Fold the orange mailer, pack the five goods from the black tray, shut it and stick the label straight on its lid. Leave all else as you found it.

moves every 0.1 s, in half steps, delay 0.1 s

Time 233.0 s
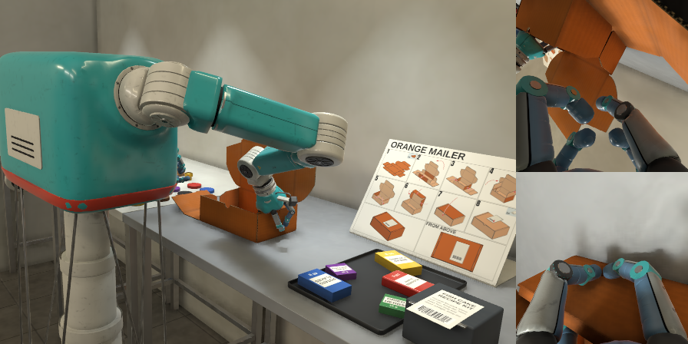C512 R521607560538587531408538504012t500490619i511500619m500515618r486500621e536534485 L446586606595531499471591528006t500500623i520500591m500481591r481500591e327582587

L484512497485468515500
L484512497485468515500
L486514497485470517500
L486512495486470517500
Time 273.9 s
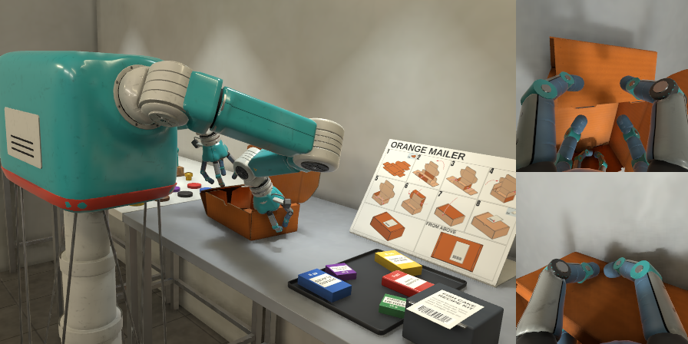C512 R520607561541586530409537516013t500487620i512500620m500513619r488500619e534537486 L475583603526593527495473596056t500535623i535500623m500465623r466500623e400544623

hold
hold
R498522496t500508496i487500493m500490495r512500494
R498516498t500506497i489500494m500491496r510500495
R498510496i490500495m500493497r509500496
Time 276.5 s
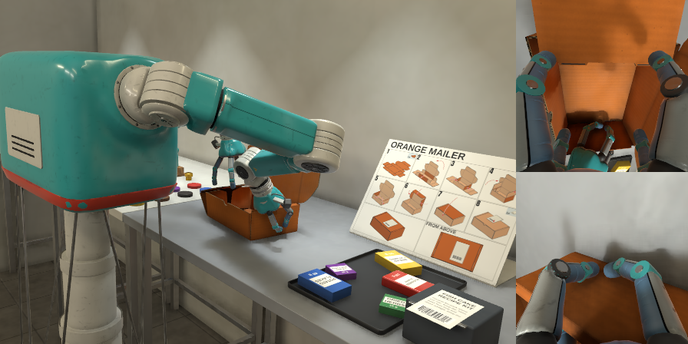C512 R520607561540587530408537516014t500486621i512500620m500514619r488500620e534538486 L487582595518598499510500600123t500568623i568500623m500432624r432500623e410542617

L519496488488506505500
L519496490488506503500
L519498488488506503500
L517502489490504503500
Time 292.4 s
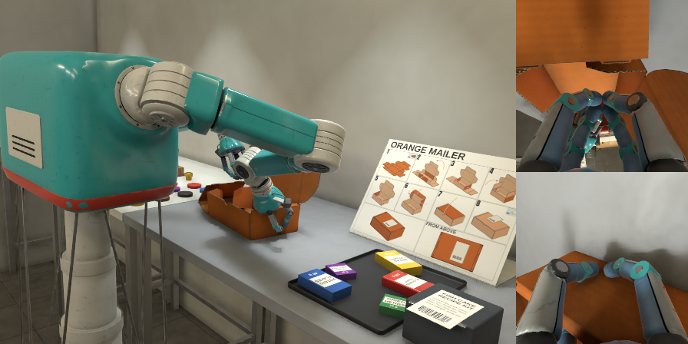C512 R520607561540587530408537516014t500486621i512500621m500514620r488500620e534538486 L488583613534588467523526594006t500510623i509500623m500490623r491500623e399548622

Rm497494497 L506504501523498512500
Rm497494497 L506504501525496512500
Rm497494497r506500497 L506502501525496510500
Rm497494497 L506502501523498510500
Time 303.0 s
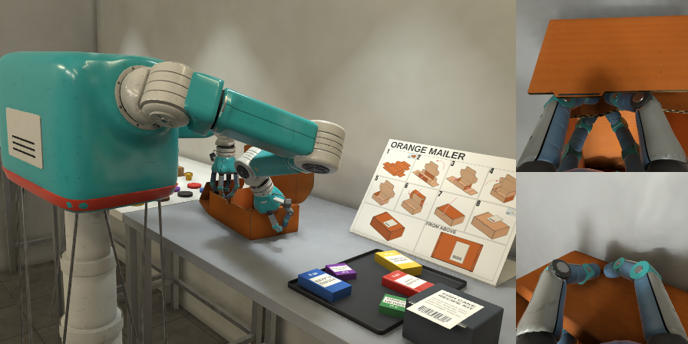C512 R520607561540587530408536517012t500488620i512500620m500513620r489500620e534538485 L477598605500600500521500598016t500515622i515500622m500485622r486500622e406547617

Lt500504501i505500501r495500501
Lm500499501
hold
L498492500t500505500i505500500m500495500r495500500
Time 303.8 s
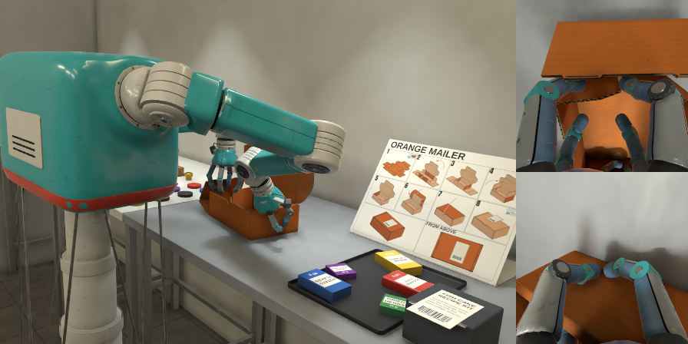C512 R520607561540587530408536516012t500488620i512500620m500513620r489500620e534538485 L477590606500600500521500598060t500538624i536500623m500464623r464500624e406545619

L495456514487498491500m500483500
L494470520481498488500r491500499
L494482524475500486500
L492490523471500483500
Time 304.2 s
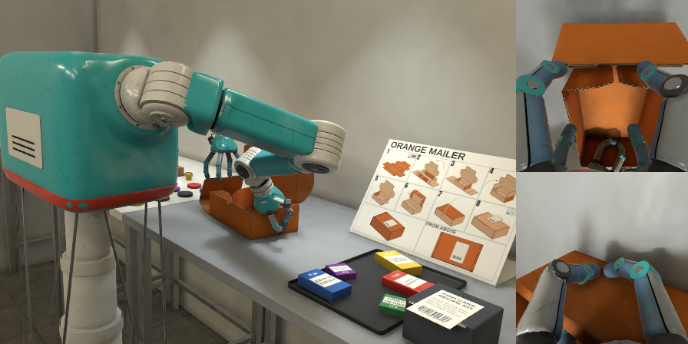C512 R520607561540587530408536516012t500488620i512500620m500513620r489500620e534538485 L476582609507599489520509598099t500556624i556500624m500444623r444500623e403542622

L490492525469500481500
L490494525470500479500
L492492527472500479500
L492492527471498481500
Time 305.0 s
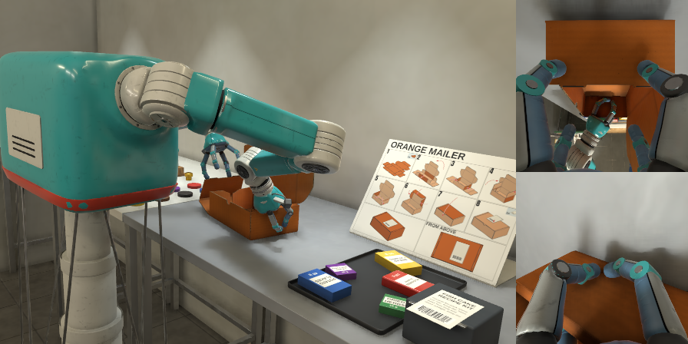C512 R520607561540587530408536516012t500488620i512500620m500513620r489500620e534538485 L474580619533580449528543586100t500556624i557500623m500443623r443500623e389550626

L494514518473500484500
L495518516475500484500
L497520512477500484500
L495522512477498486500
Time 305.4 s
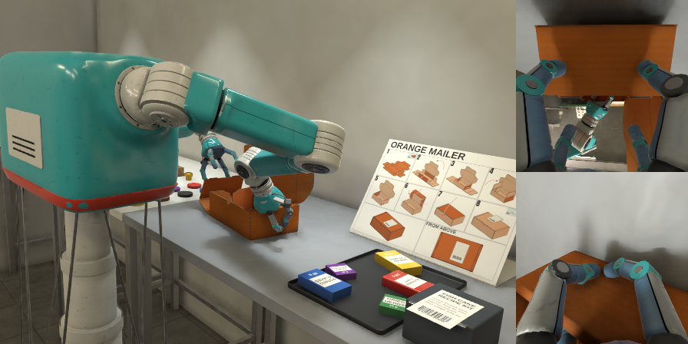C512 R520607561540587530408536516012t500488620i512500620m500513620r489500620e534538485 L473584623542564436534554577100t500556624i557500623m500443623r443500623e387555624

L495522512477498486500
L495520510479500486500
L497512506487500491500
L498502502
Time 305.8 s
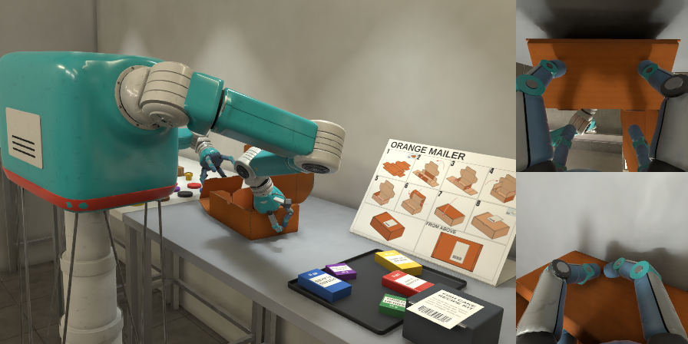C512 R520607561540587530408536516012t500488620i512500620m500513620r489500620e534538485 L472588625549548427540562567100t500556624i557500623m500443623r443500623e388558621

hold
hold
L498500502t500504500i504500500m500496500r496500501
L496500504t500513500i512500500m500488500r488500501
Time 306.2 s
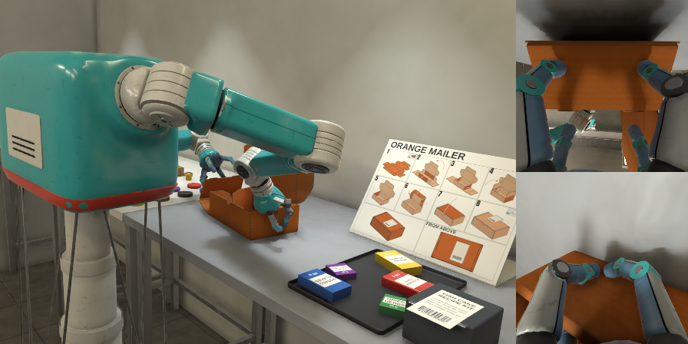C512 R520607561540587530408536516012t500488620i512500620m500513620r489500620e534538485 L472588625549547427540563567100t500557624i557500623m500443623r443500623e389558621

L496500504t500515500i515500500m500485500r485500500
L495502506502500500500t500511499
L494502505t500505499
L494502505
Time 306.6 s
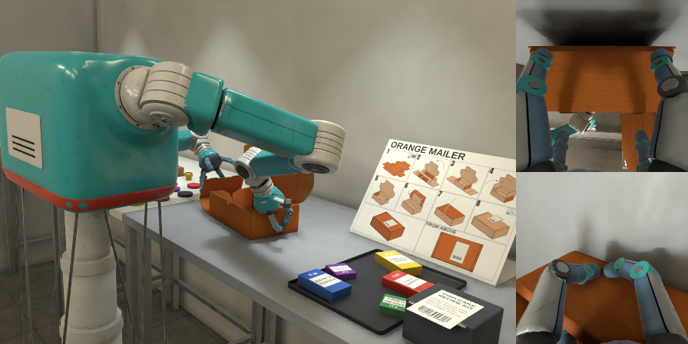C512 R520607561540587530408536516012t500488620i512500620m500513620r489500620e534538485 L472589627549548427540562567126t500572623i572500623m500428623r428500623e389558621

L494502503
L496502502502500500500
L498508500502500502500
L503516494502500502500
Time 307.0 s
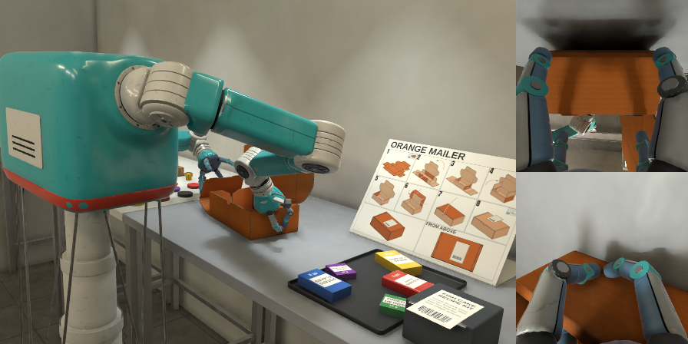C512 R520607561540587530408536516012t500488620i512500620m500513620r489500620e534538485 L471591628549549427540562568126t500573623i573500623m500428623r427500623e388558621

L507524485
L512526479502500500500
L516518473
L519510469502500500500
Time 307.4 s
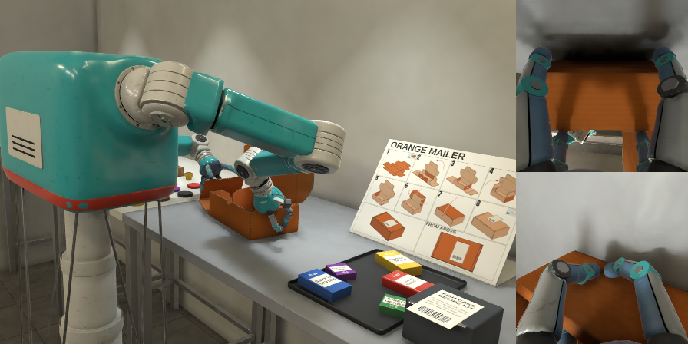C512 R520607561540587530408536516012t500488620i512500620m500513620r489500620e534538485 L473596625548550428539561569126t500573623i573500623m500427623r427500623e390559619

L519500468
L517490469
L519482469
L516480473
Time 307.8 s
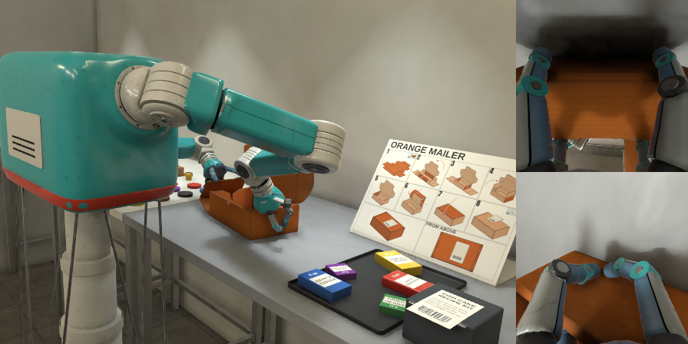C512 R520607561540587530408536516012t500488620i512500620m500513620r489500620e534538485 L477596618548550428539561569126t500573623i573500623m500428623r427500623e391561617

L510486483
hold
hold
hold
L503494492t500491500i492500500m500508500r509500500
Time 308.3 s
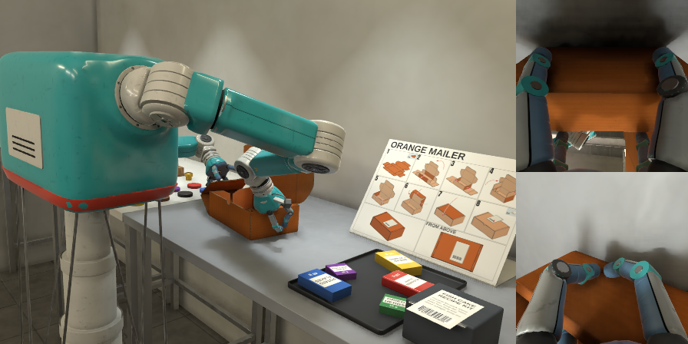C512 R520607561540587530408536516012t500488620i512500620m500513620r489500620e534538485 L479594615548550428539561569126t500573623i573500623m500428623r427500623e391562616

L505492486t500487500i488500500m500512500r512500500
L508492483t500491501r511500500
L510494483t500505500i490500499m500510499r511500499
L510496481502500502500i489500499m500510499r511500499
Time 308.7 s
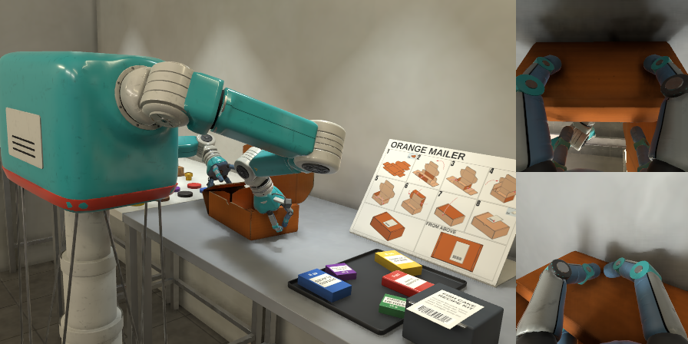C512 R520607561540587530408536516012t500488620i512500620m500513620r489500620e534538485 L480593613548550428539561569111t500564623i562500623m500439624r439500623e391562616

L510496481i502500500m500511500r511500500
L509496485504500502500m500512500r513500500
L507498487m500512500r513500500
L505500490502500500500m500512500r512500500
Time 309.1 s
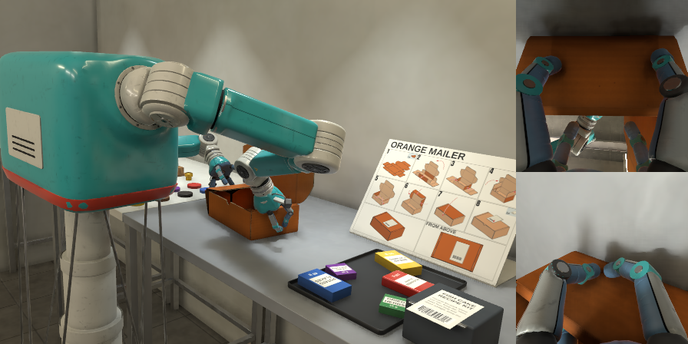C512 R520607561540587530408536516012t500488620i512500620m500513620r489500620e534538485 L482593610547553429538560570106t500571623i563500623m500452623r453500623e393563615

L503500492m500512500r512500500
L503500494m500512500r512500500
L500502496504498502500m500512500r511500500
L500504496513498507500t500487501i488500502m500506498r506500498e497492510
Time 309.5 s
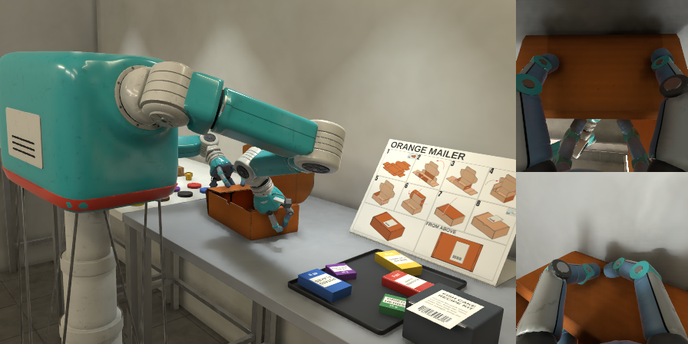C512 R520607561540587530408536516012t500488620i512500620m500513620r489500620e534538485 L483594609547554430538560571093t500572623i565500623m500466623r467500623e393563614

L503504494521500514500
L505504492523500516500t500485500i485500501m500505498r505500498
L505504492523500514500t500489500i486500500m500506499r508500498
L503504494521500512500t500491500i487500500m500507499r511500498
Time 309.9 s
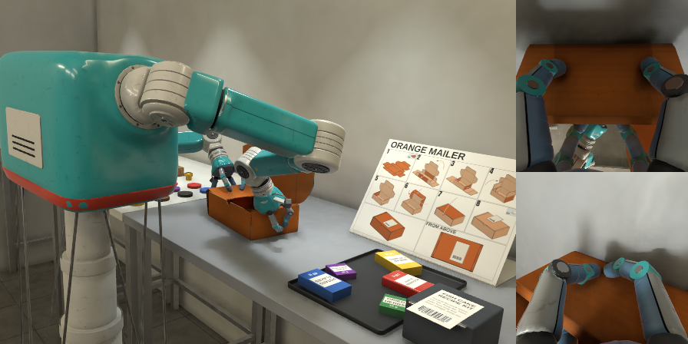C512 R520607561540587530408536516012t500488620i512500620m500513620r489500620e534538485 L484596608541568439532552579073t500559624i556500624m500472621r472500621e393560616

L500504496519500512500t500493500m500508499r512500498
L500508496517500514500t500493500i491500500m500507499r507500499
L498512496517500514500
L498516498517500512500
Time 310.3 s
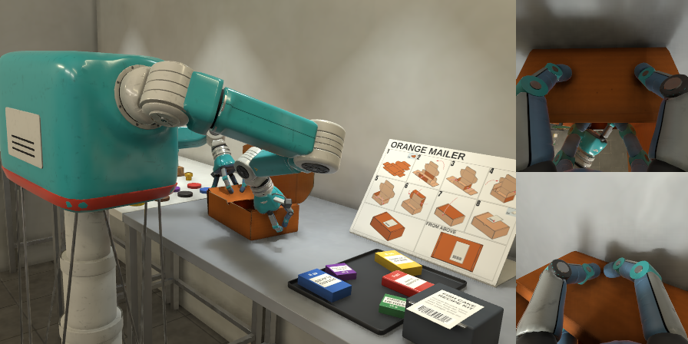C512 R520607561540587530408536516012t500488620i512500620m500513620r489500620e534538485 L484596608535578449528544586065t500552623i550500624m500474622r475500621e395557617

L496518498517500512500
L496522500517500514500
L496524500515500513500
L494528501515500513500
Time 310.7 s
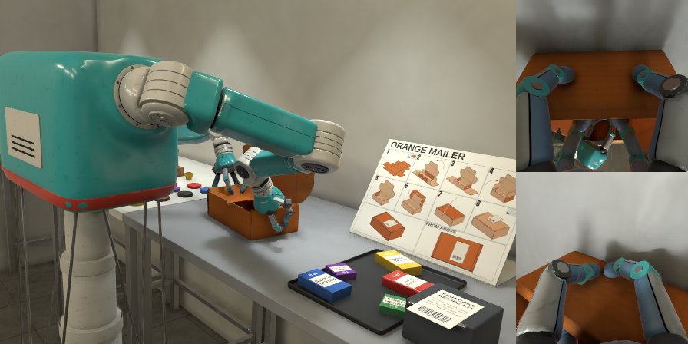C512 R520607561540587530408537516012t500488620i512500620m500513620r489500620e534538485 L484596607530585457526536590063t500550623i547500624m500474621r475500621e397555618

L494530501517498514500
L494532503519498508500
L494534505522498502500
L495536508526498498500m500506500
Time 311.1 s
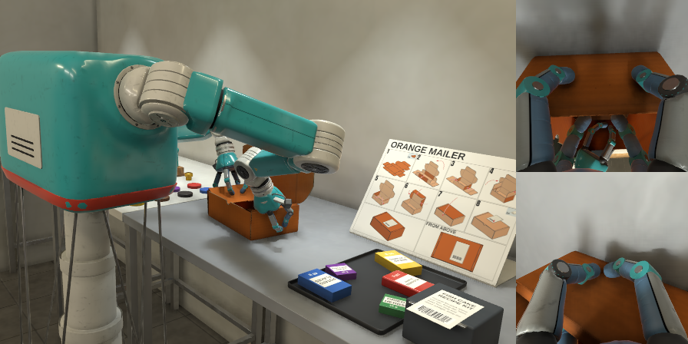C512 R520607561540587530408537516012t500488620i512500620m500513620r489500620e534538486 L485596607528590467525527593063t500550623i546500624m500473620r476500620e399553618

L495540512528498496500
L495542514529496494500
L497546516531496495500
L496550518531494495500t500495499i493500499m500513501r506500499
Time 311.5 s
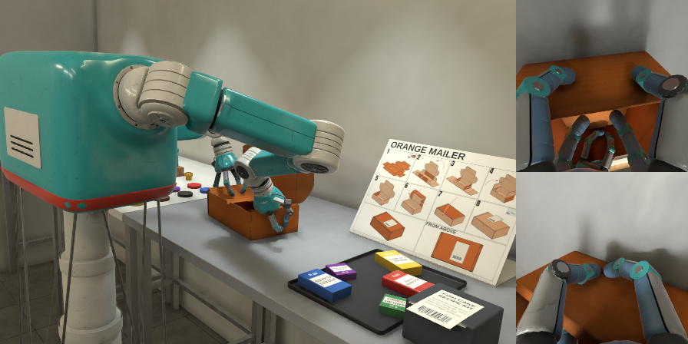C512 R520607560540586531408537516012t500488620i512500620m500513620r489500620e534538486 L486596607534592481524511596067t500549623i546500624m500469618r479500620e396554619

L496554520533494495500t500494500i492500499m500515502r506500499
L496556520536492499500t500493500i490500499m500517502r507500499
L503526508534492497500t500493500i491500499m500515499r508500499
L500500500531492495500t500492499i490500499m500513498r510500498
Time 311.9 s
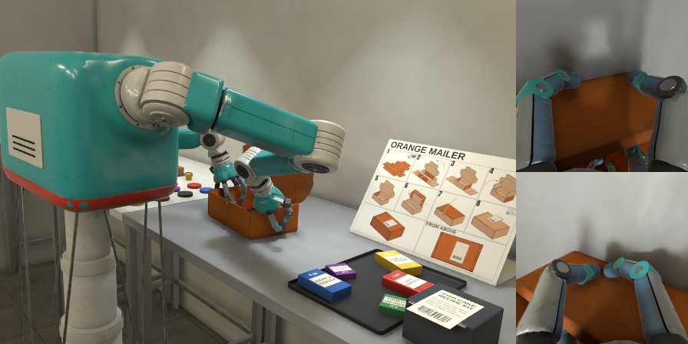C512 R519607561539587530408536516012t500488620i512500620m500513620r489500620e534538486 L486604610537593502520490597048t500543623i538500623m500482620r484500620e394557619

Lt500490498i490500498m500513497r512500497
L498498502t500490498i489500498m500513496r513500496
Lt500490498i489500497m500513495r513500495
Lt500491498i489500497m500513495r514500494
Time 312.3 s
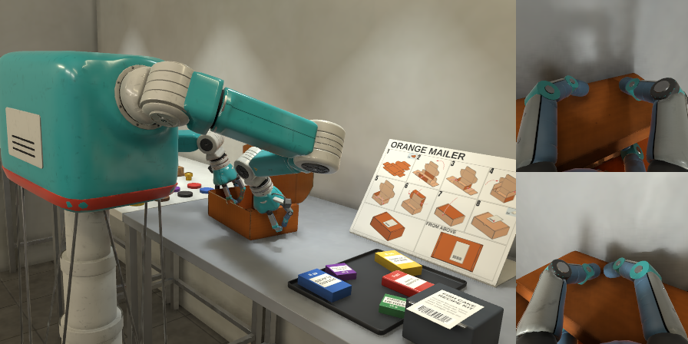C512 R519607561539587530408536516012t500488620i512500620m500513620r489500620e534538486 L486604610538592512517480596026t500532621i526500621m500493619r493500619e395557618

R498496498500500500500 L498496498t500497502i503500503m500479504r479500504
Li506500504
Li507500504
R500498500 Li503500501m500487501r489500501
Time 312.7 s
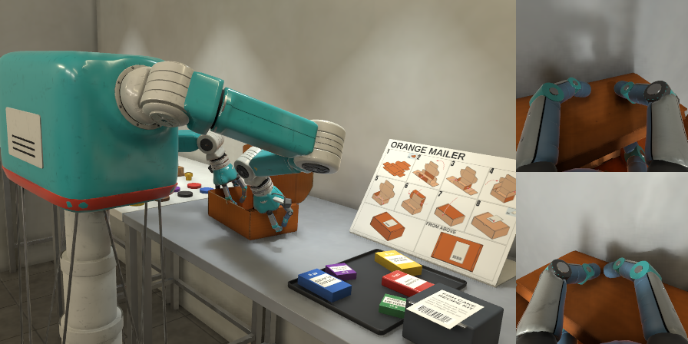C512 R519607561539587530408536516012t500488620i512500620m500513620r489500620e534538485 L486603610538592512517480596036t500527623i527500623m500478623r479500623e395557618

Lm500492500
Lm500495500r498500500
L498498500498500500500
L498498500494502501500
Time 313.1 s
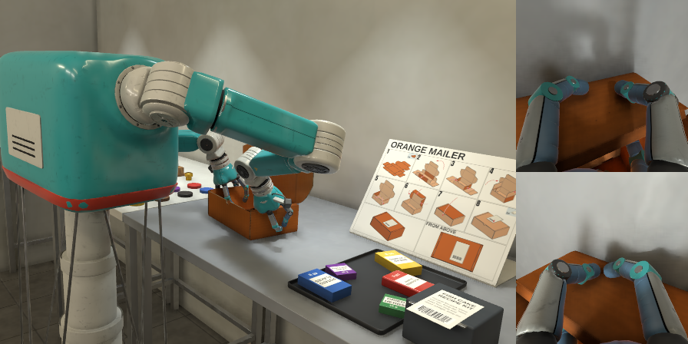C512 R519607561539587530408536516012t500488620i512500620m500513620r489500620e534538485 L486603610538592512517480596046t500528623i528500623m500469623r472500623e395557618

Lm500501500
L500500502510496497500m500502500
L502504502523492494500i499500500m500503500
L504506500525492492500m500504500
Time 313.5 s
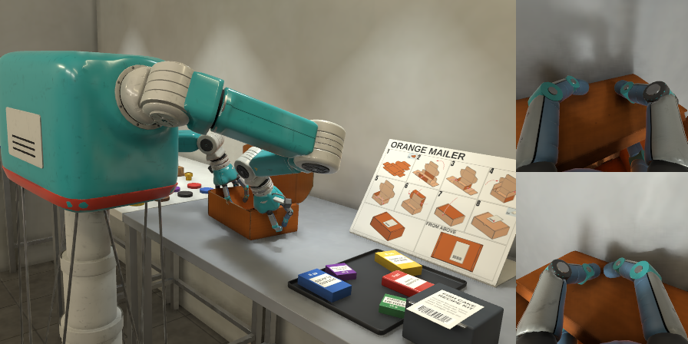C512 R519607561539587531408536516012t500488620i512500620m500513620r489500620e534538485 L486604611539591515516477596046t500528623i528500623m500468623r472500623e395557618

L506506503521494492500m500504500
L502502502512496495500m500504500
Lm500504500
L500500498m500504500
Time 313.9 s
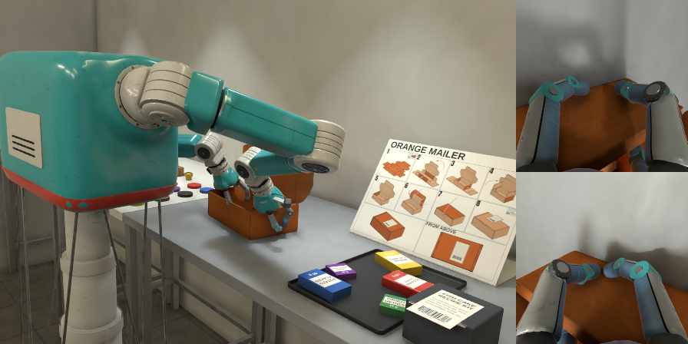C512 R519607561539587530408536516012t500488620i512500620m500513620r489500620e534538486 L487605612542587528511465593043t500528623i527500623m500471623r472500623e395559616

hold
hold
L498500500t500496500i495500500r504500500
Lt500495500m500501499r505500500
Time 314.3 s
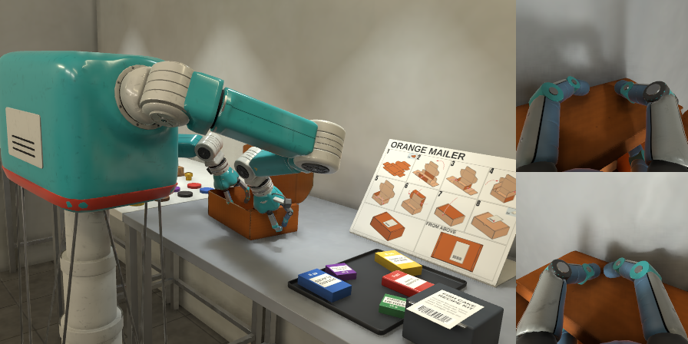C512 R519607561539587530408536516012t500488620i512500620m500513620r489500620e534538486 L487605612541587528511465593042t500527623i527500623m500473624r472500623e396559616

L496500500t500495500i495500500r505500500
Lt500495500i494500500r505500500
L496500500502500500500t500495500i494500500r505500500
L496500500t500495500i494500500r505500500
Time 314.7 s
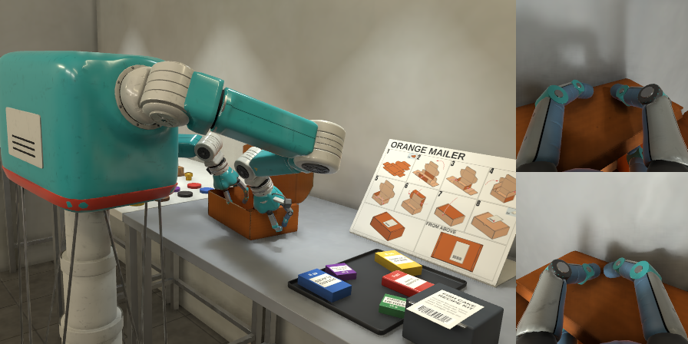C512 R519607561539587531408536516012t500488620i512500620m500513620r489500620e534538485 L487605612541587528511465593035t500521623i521500623m500472623r478500623e395559617

L496500500t500495500i494500500r501500500
L494500499t500499500i498500499r502500499
Lt500496498i494500497m500506498r509500496
L496500500t500493496i489500494m500512496r516500493
